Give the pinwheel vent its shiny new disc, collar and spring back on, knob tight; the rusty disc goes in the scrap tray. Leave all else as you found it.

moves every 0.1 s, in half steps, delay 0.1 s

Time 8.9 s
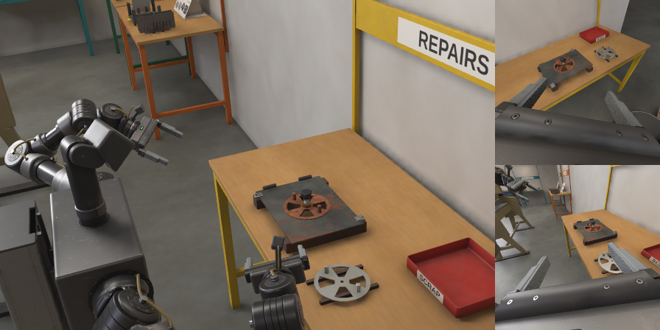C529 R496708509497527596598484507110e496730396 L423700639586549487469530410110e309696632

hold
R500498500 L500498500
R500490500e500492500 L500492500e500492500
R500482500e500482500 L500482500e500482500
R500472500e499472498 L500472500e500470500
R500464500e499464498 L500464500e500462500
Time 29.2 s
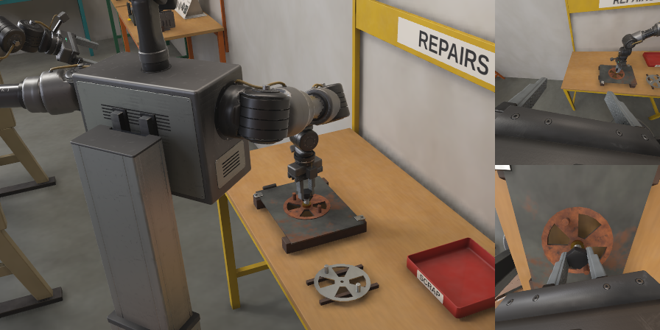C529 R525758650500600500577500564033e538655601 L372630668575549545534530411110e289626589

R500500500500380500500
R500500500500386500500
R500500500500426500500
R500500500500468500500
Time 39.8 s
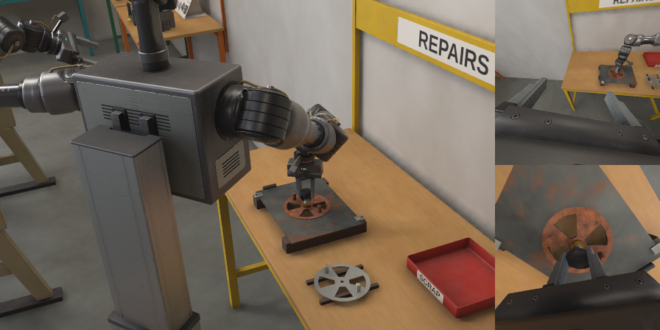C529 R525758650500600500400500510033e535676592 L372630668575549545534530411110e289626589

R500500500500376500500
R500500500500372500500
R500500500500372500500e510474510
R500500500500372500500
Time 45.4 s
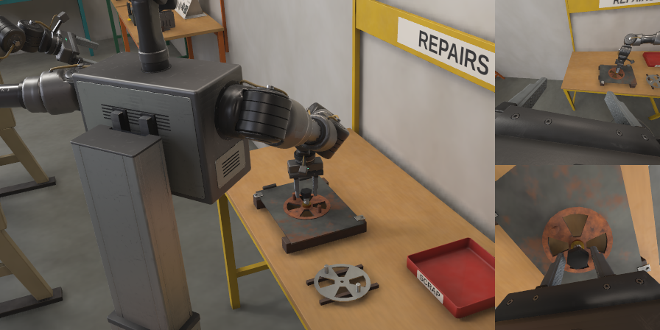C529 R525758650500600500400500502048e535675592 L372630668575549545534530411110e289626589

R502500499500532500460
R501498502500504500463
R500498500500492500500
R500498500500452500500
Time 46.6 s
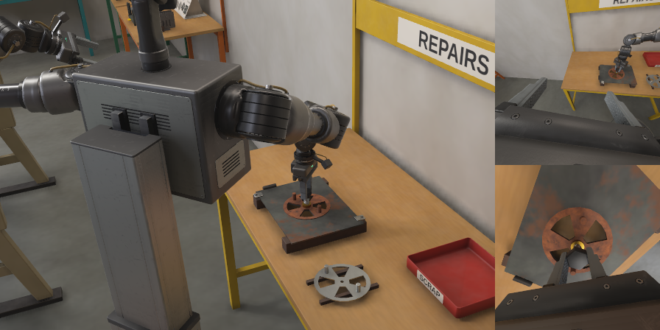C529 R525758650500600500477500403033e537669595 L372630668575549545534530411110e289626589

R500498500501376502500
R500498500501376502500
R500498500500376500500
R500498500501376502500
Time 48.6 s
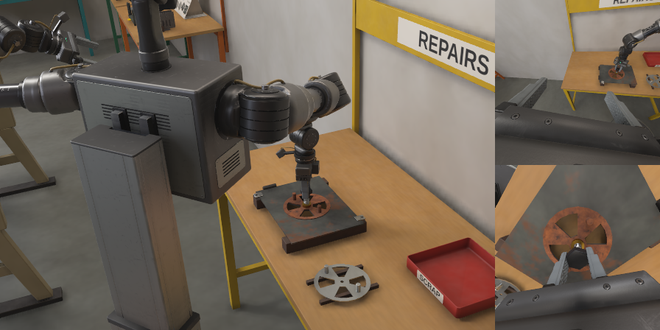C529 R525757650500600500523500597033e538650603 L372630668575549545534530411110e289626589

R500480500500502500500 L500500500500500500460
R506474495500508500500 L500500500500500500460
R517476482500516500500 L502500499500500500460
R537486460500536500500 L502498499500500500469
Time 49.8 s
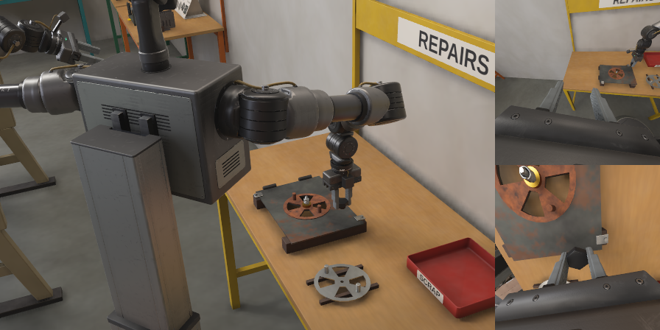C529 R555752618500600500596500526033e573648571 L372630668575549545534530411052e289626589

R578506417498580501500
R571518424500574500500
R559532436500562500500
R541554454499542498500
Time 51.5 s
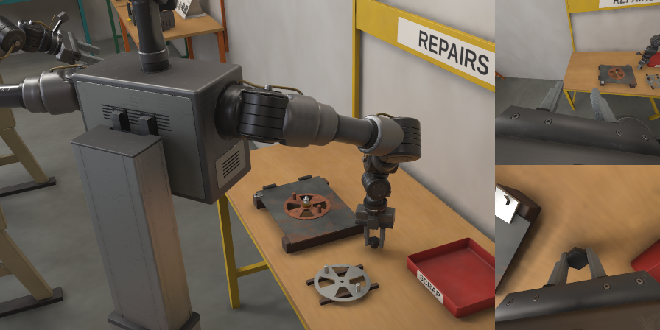C529 R572775599500600500594500466033e576663555 L373630669575549545534530411052e289626590

L515506526496504501500
L520508533496504501500
L526512538496504501500
L532516543494504502500
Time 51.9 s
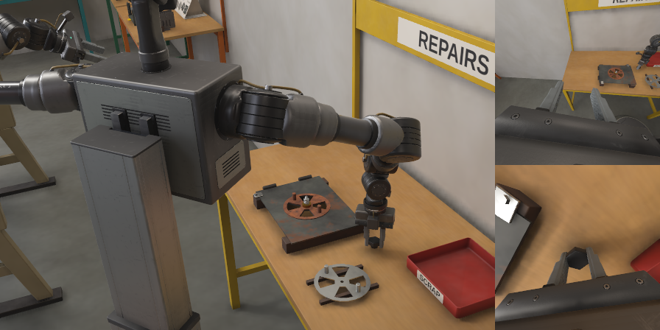C529 R572775599500600500594500466033e576663555 L376632674575550542532528410052e290624599

L542520549491506502500
L548528554491506502500
R500500500 L556536558490506503500
L564544559491508504500
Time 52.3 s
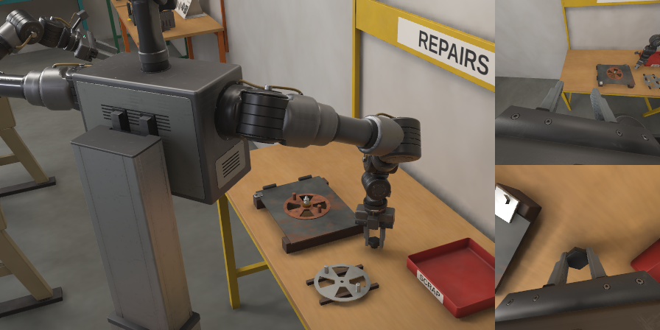C529 R572775599500600500594500466033e576663555 L384636684577553536528523407052e293621616

L572554559489508506500
L580564557488508507500
L590574553486508508500
L598584547484508509500
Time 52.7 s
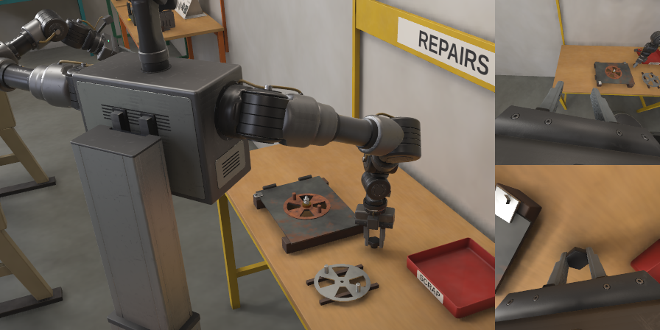C529 R572775599500600500594500466033e576663555 L400648696576559527521516404052e304623639

L606596538486508511500
L610606527487508512500e590530603
L616618515484508512500
L626622505480506510500
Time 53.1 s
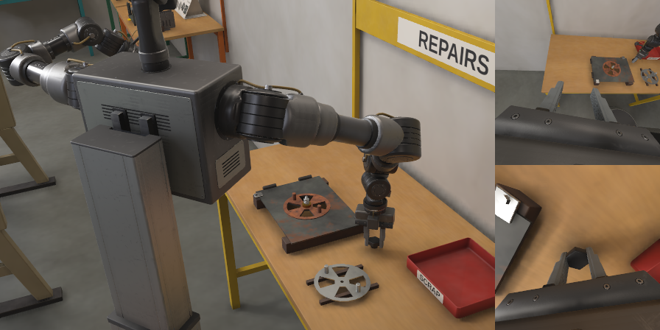C529 R572775599500600499594500466033e576663555 L421668703573567515514507401052e322629660

L634632492476502505500
L640632483477498502500
L639624478484496505500
L636608478492494509500e633574540
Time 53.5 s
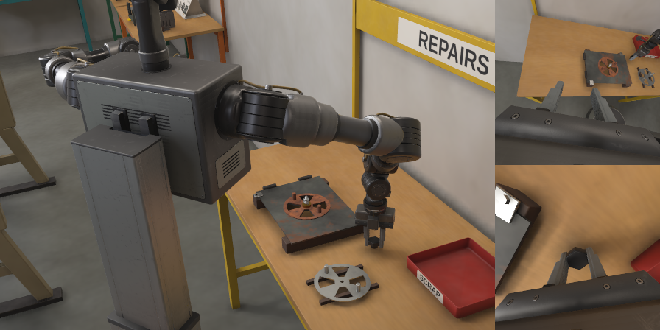C529 R572775599500600499594500466033e576663555 L448694701570571503512492401052e347642674

L635596474497494510500e637570530
L631590464500494510500e632564516
L626586455501494512500e632556506
L621582444501496512500e631558494
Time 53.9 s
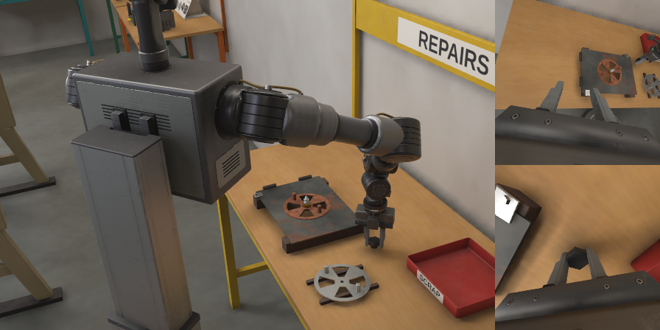C529 R572775599500600500594500466033e576663555 L475714695565576503516490402052e374655677

L615574436503496510500e625554484
L607566430503496510500e618550474
L599558426504496509500e612542469
L591552424503498508500e601538464
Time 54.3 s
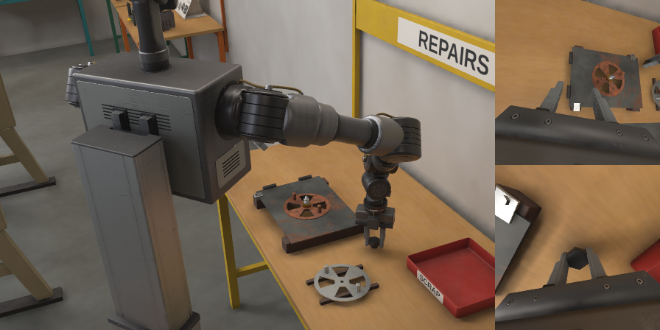C529 R572775599500600500594500466033e576663555 L497729682558581505519492402052e398666673

L584546422503498508500e596534461
L574538425505498506500e586530458
L563532428505500506500e576526458
L557526432504500505500e567520460
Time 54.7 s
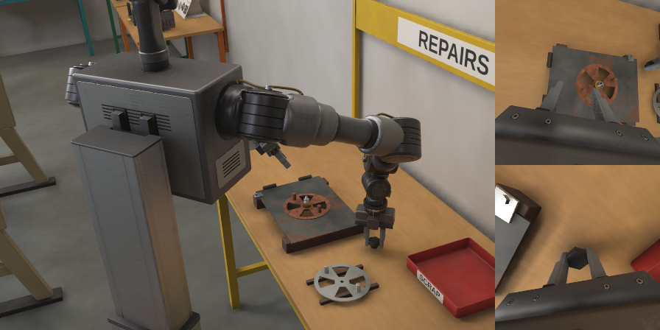C529 R572775599500600500594500466033e576663555 L514738667554584508521496402052e416672665

L547520440504500505500e558518461
L539516446
L531510454502500503500
L524508465502500503500
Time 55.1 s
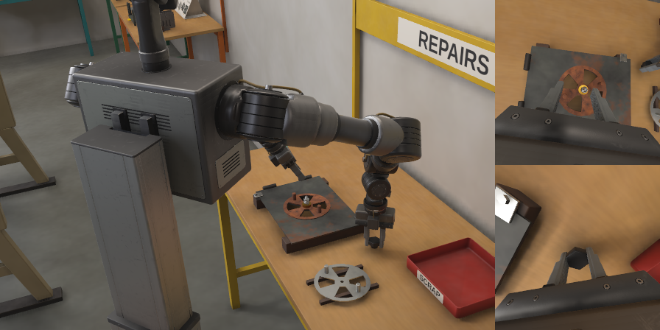C529 R572775599500600500594500466033e576663555 L523742655552585510520499402052e426675657

L516504475
L509504486
L502502493
hold
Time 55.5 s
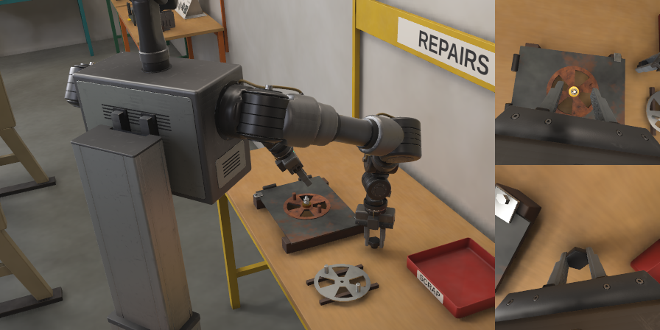C529 R572775599500600500594500466033e576663555 L526743650550586510521500402052e429675655

hold
hold
R500506500 L500508500500500500494
R500514500 L500522500
R500518500 L500542500
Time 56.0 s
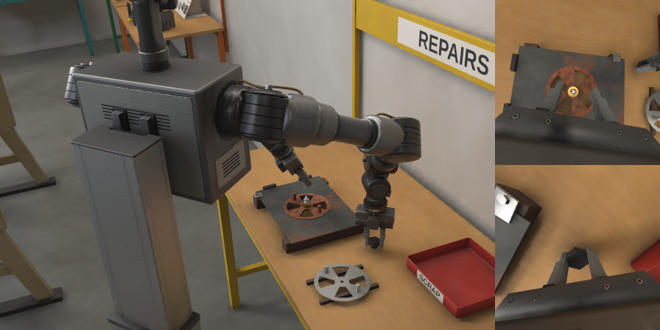C529 R572776599500600500594500466033e575664555 L526744650551586510520500402052e429676655

R500514500 L500558503
R500508500 L500568503
R500502500501500502523 L498570501502498499500
L498560501
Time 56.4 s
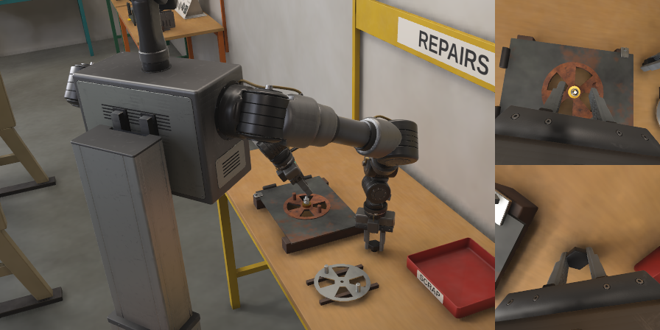C529 R572779599500600500594500466033e575666556 L526756651550586510520500402046e430680650

L497548500
L498532501500500500500
L500522500
L500510500
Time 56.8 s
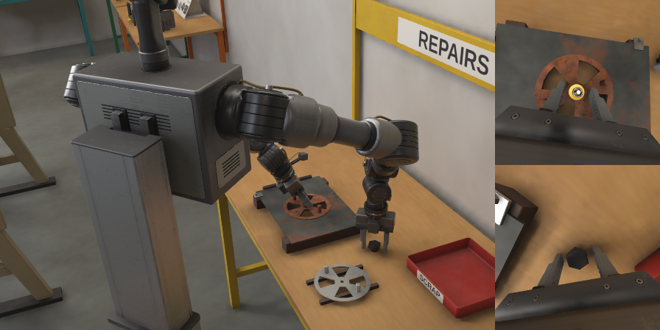C529 R572778599499600500594501466056e575666556 L526765651550586511521500402046e432683647

hold
L500500500
L500500500500500500460
L500500500500500500460
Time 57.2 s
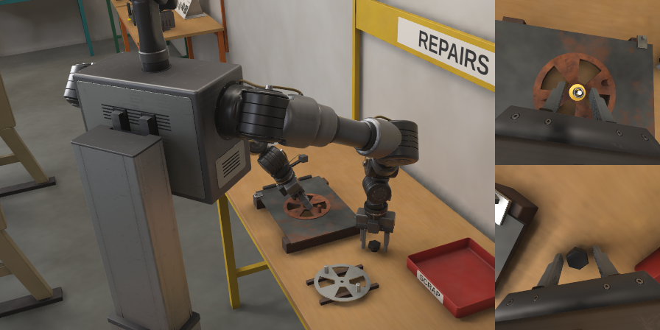C529 R572778599499600500594501466056e575666556 L526766651550586511521500402046e432683646

L500500500500500500460
L500500500500500500468
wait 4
R499490498 L500490500
R499480498 L499478498
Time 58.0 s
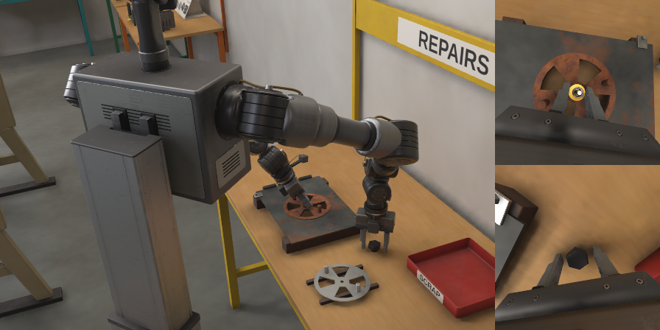C529 R572778599499600500594501466056e575665555 L526766651550586511521500402029e432683647

R500464500 L500462500
R498452501499502498480 L499454498
R493440508502502499500e521458492 L498448501
R486436515505502496500 L497446502
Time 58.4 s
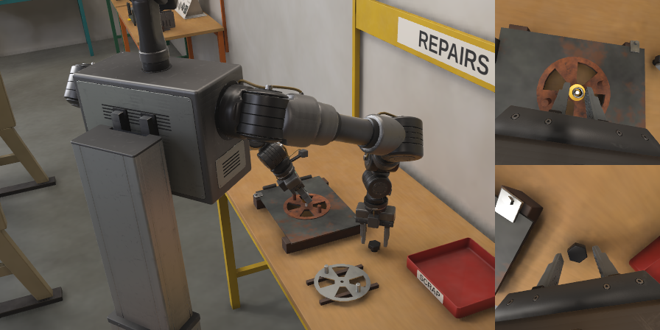C529 R572771599500600500594500465045e578659553 L526759651550586511521500402029e430680651

R464446539512506493500 L494450509
R441458564522512489500 L488454524
R423472580528514487500 L471474552
R418476587529514486500 L458488574
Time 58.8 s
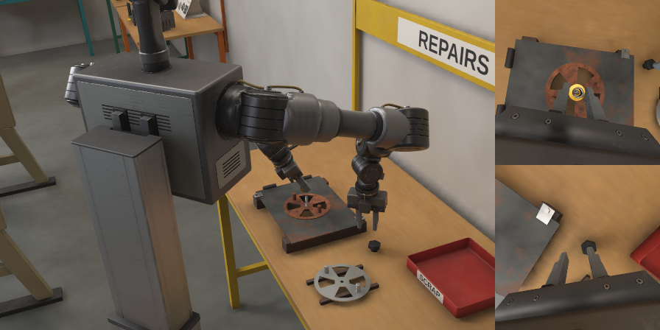C529 R564760609506599511592499460036e579657555 L524749654550586511521500402029e427676656

R416478591529516486500 L449500588
R417478592531516484500 L446500591
R417478590531516484500e450524567 L446502591
R421480584531514484500e444524569 L447500590e458490524
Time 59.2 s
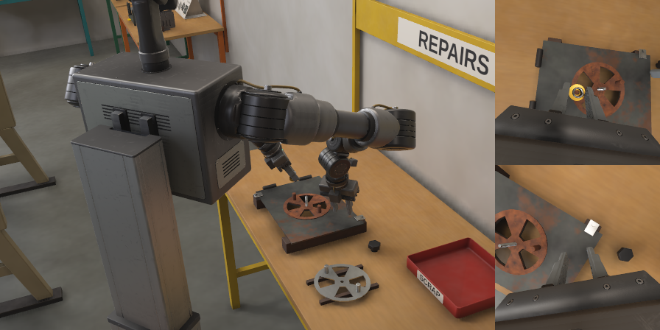C529 R547756627519594529587499450036e571662567 L514749671550586511521500402029e417673663

R434492569525512486500 L450500587
R452508549518510491500 L451500584
R473518528511506494500 L458498577
R490522510 L464500562
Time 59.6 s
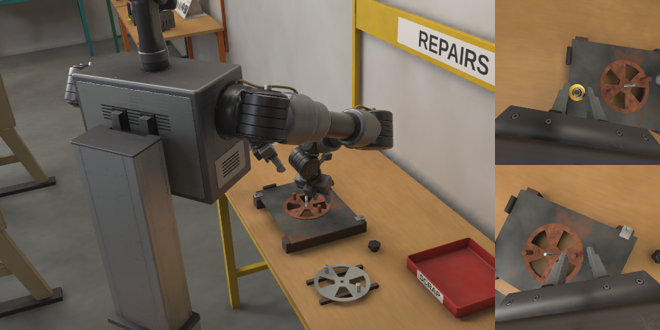C529 R535755640529586541582500443036e562667576 L504749689550586511521500402029e411670667

R500516500 L476500541
L485500526
L493498510
hold
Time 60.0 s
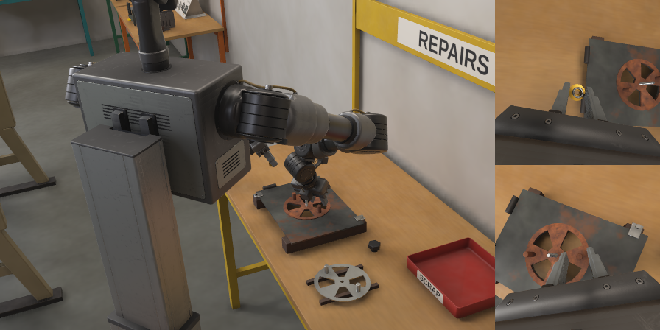C529 R535758640530586542582500443036e561668576 L500749696550586511521500402029e410669668

hold
hold
R501508502500500500497
R501518502500500500497
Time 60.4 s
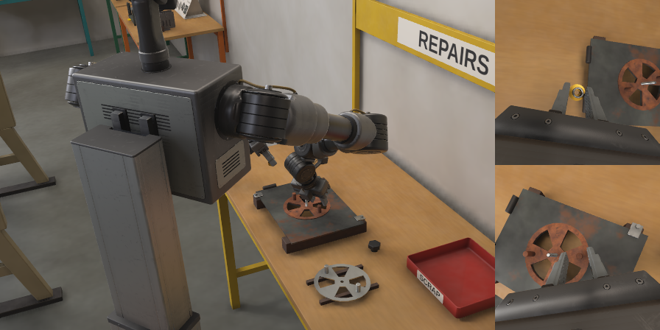C529 R535759640529586542582500443036e561668576 L499749697550586511521500402029e409669668

R500528500 L500500500
R500530500
R500528500
R501520502
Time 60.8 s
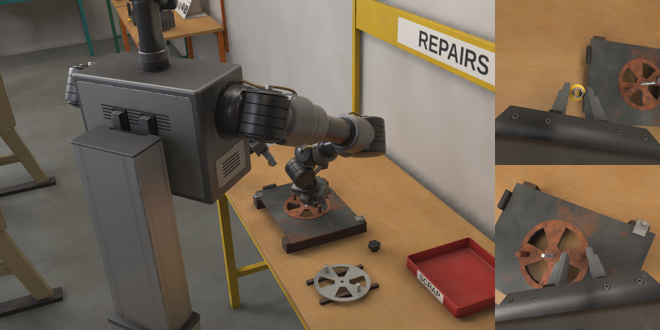C529 R535764640529586542582500443033e559671576 L499749697550586511521500402029e409669668

R500510500
hold
hold
R500500500500500500467
hold
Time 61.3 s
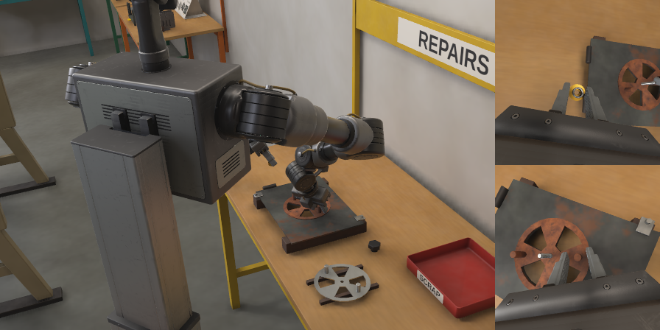C529 R535766640529586542582500443033e559671576 L499749697550586511521500402029e409669668

hold
hold
hold
hold
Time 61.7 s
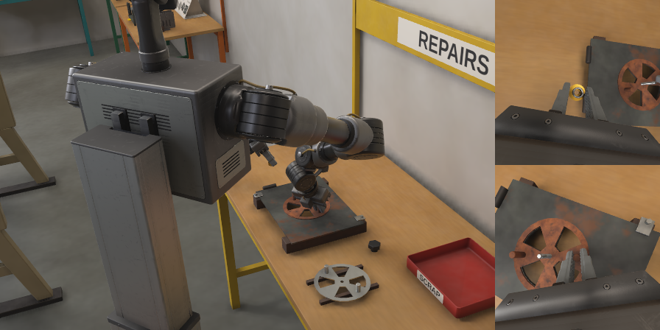C529 R535766641529586542582500443012e559671576 L499749697550586511521500402029e409669668

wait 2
R500488500
R500476500
R498458501
R498448501
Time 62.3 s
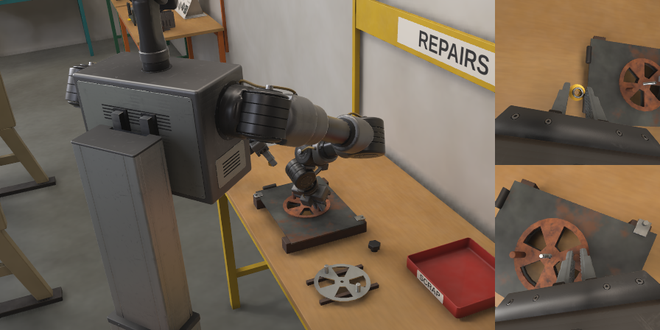C529 R535762640530586541582499443012e559670576 L499749697550586511521500402029e409669668

R500440500
R502436499
R506438491
R518446481503504500500
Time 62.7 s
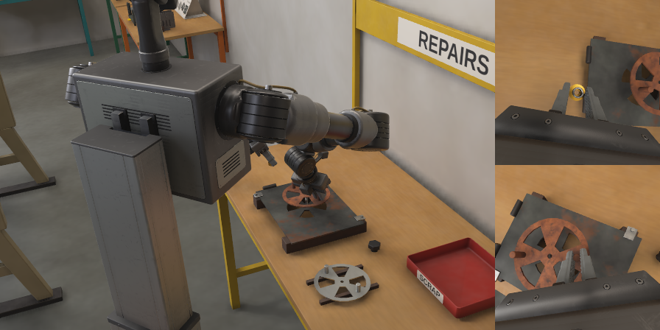C529 R535751640530586542582499443012e563665576 L499749697550586511521500402029e409669668

R542468456501510502500
R565488434501514502500e547484442
R580502417500516500500e555488424
R584504415503518500500e552488416
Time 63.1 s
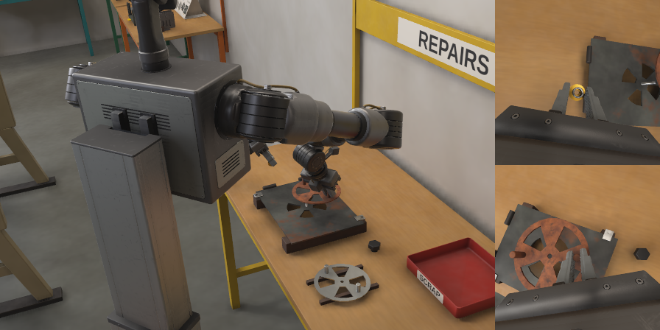C529 R547747628533586539577499436012e571662566 L499749697550586511521500402029e409669668

R581506414503518500500e551486412
R579504416501518502500
R581504414500518500500
R581504414500518500500
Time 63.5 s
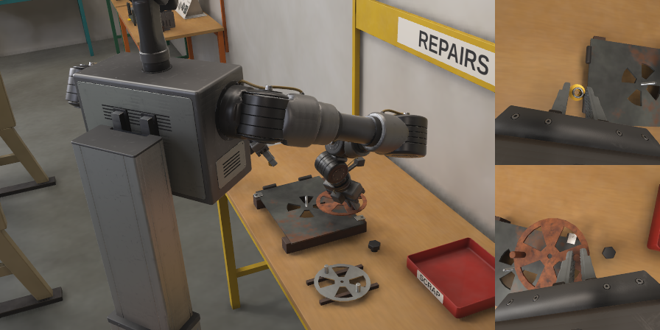C529 R563749611537586535568500427012e580659548 L499749697550586511521500402029e409669669

R581506414502518499500
R581504414503516500500
R581504414503516500500e520470407
R581504414501518502500
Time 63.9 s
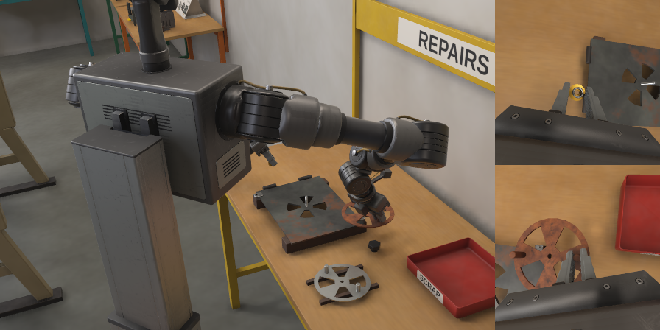C529 R580751594541586530559499420012e586655529 L500749697550586511521500402029e409669668

R580502417503518500500
R578504417503518500500
R581502414502518499500
R581502414502518499500
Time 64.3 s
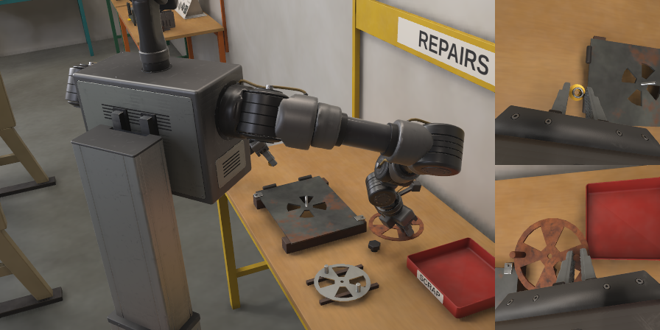C529 R594752579544586525550500413012e587651517 L499749697550586511521500402029e409669668

R579502416502516499500
R579504416503518500500
R579504416503518500500
R579504418502518499500
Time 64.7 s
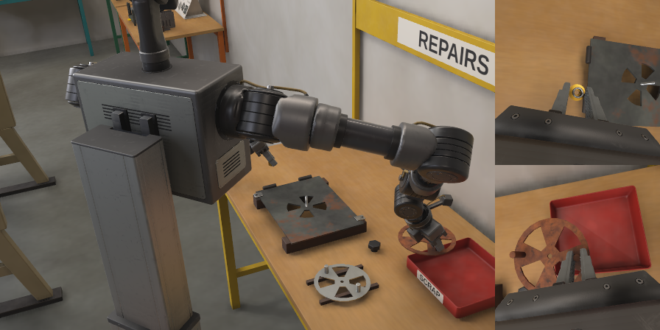C529 R611753562547586520539500408012e586647504 L500749697550586511521500402029e409669668

R576506418502516499500e497486472
R569512426502516499500
R550524447
R529534468502506499500
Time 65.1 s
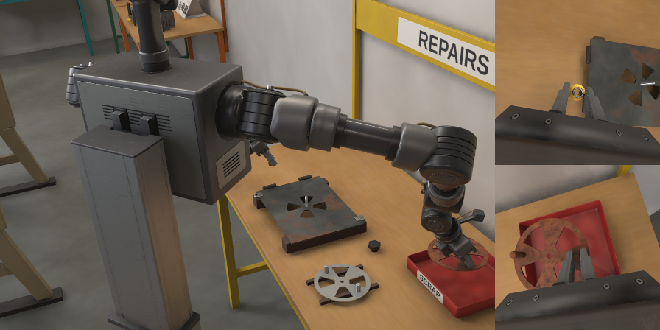C529 R627757545549586514528500404012e585645498 L500749697550586511521500402029e409669668

R508534487
R502524496503502500500
R496512501
hold
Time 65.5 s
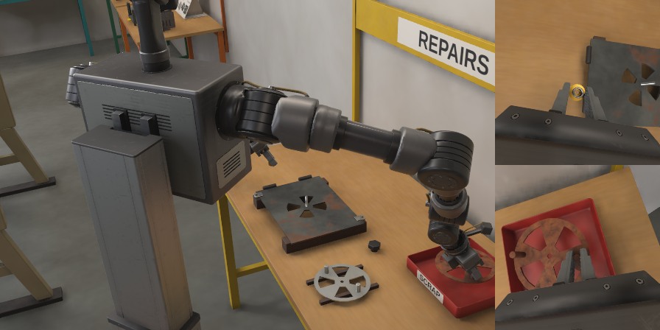C529 R629763544549586514527500404012e585649500 L500749697550586511521500402029e409669668

R496496501
hold
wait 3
R498494501
hold
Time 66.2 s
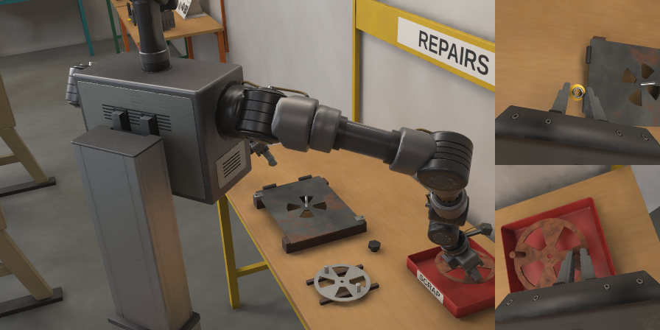C529 R628763544549586514527500404012e585649500 L500749697550586511521500402029e409669668

hold
hold
R498504501
R498514501
R496532501
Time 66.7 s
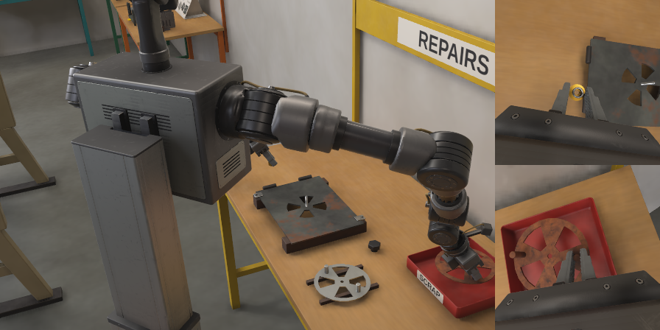C529 R628765544549586514527500404012e585650501 L499749697550586511521500402029e409669668

R497544500
R497544500
R498536501
R497524500
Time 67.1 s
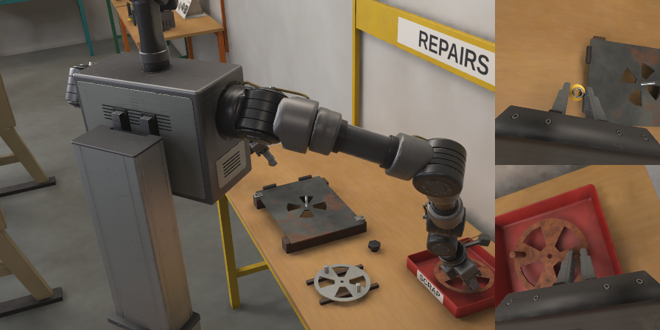C529 R628774544549586514527500404012e584657506 L500749697550586511521500402029e409669668

R497514500
R497504500
R500502500500500500524
hold
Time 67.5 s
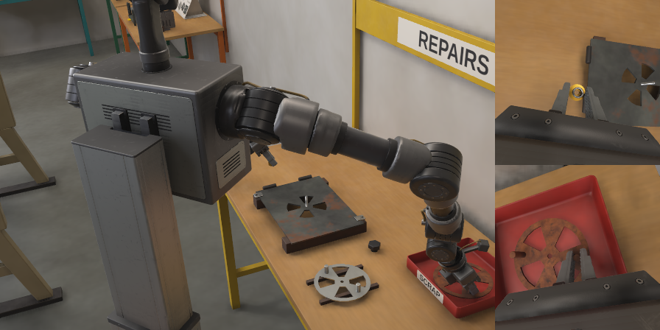C529 R628776544549586514527500404015e583659507 L499749697550586511521500402029e409669668

R499498498500500500500
R498498501
hold
hold
R499490498
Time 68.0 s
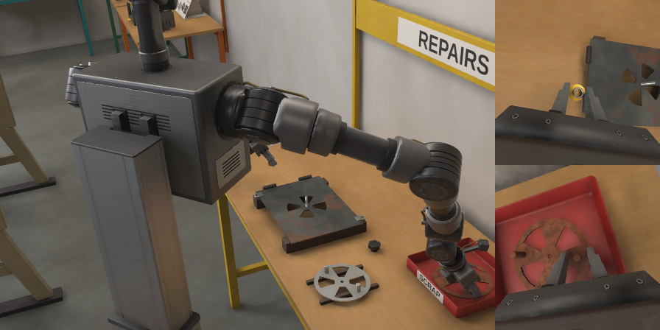C529 R628776544549586514527500404036e583659507 L499749697550586511521500402029e409669668

R499476498
R500458500
R498446501
R487442500500498500500
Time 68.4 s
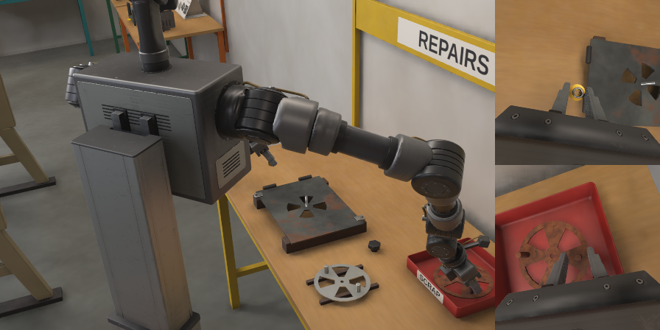C529 R628770544549586514527500404036e585653503 L499749697550586511521500402029e409669668

R470446503500494500500
R436464508498486501500
R404482509497480502500
R387494510498476504500
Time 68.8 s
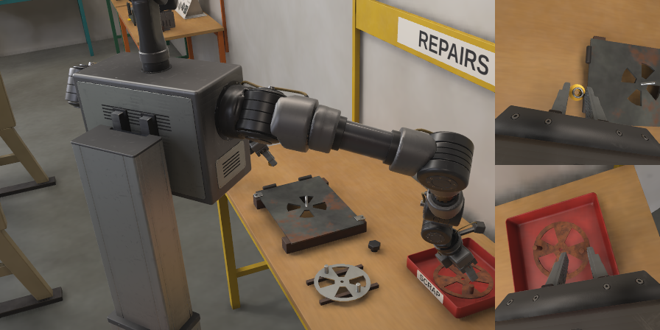C529 R619761545548586516533499406036e585647496 L499749697550586511521500402029e409669668

R384496509500476503500e496494485
R383496510500476503500e498496491
R382496513500476503500
R384496512498476504500
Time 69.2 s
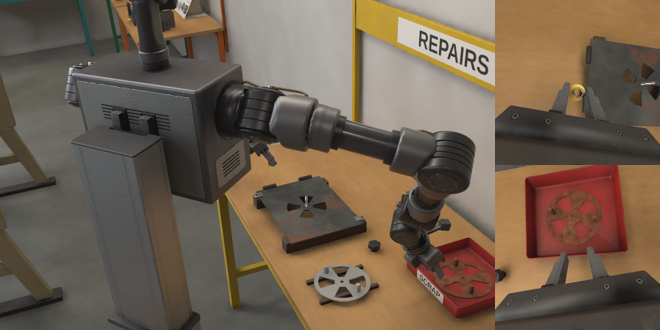C529 R596760547543587523548499412036e584647494 L499749697550586511521500402029e409669668

R383496510498476504500
R383496510500474503500
R384496509500474503500
R387498510500476503500
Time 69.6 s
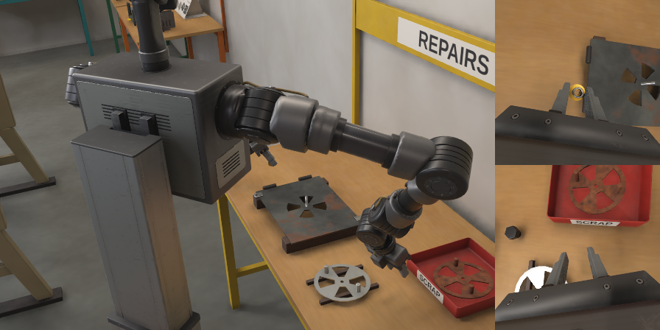C529 R573759549537588529563499422036e583652494 L499749697550586511521500402029e409669668

R392502509500478503500
R418518507498484501500e488554527
R448532504498490501500
R478534504500494500500
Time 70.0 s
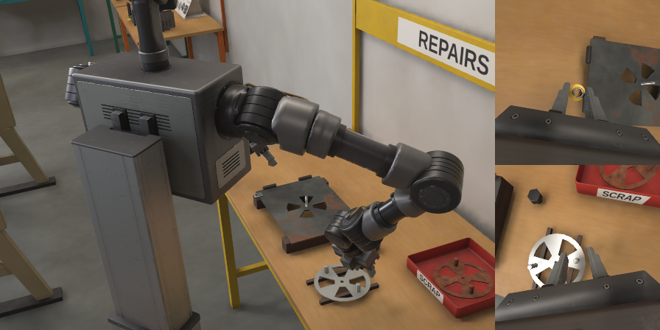C529 R553761551531589532572500431036e580662499 L499749697550586511521500402029e409669668

R491528502
R499516498
hold
hold
